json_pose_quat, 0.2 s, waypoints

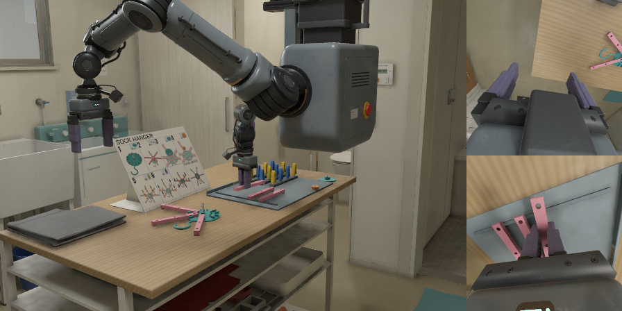R 473 -305 59, 1 0 -100, 98 -19 1, 17. L 487 417 332, 0 0 -100, 0 -100 0, 94. Base. Camera -507 1210 542, 55 -81 -20, -83 -56 -1
{"right": {"position": [0.473, -0.305, 0.059], "rotation": [0.001, 0.770, 0.638, 0.003], "gripper": 0.017}, "left": {"position": [0.487, 0.417, 0.332], "rotation": [0.000, 1.000, 0.000, 0.000], "gripper": 0.094}, "base": [0.000, 0.000, 0.000]}

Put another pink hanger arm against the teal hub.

{"right": {"position": [0.460, -0.259, 0.065], "rotation": [0.000, 0.840, 0.543, -0.003], "gripper": 0.000}}
